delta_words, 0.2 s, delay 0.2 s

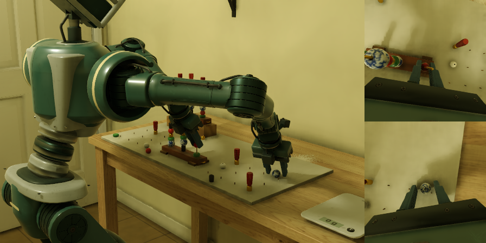R 291 555 1443, 26 87 42, 87 -1 -50, 42. L 45 508 1585, 39 87 31, 62 0 -78, 20. Base. Camera 590, 0 26 96, 100 1 0

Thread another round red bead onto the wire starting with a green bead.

R down 4 L down 20 near 1 tipaway 0 close 4 B500500500
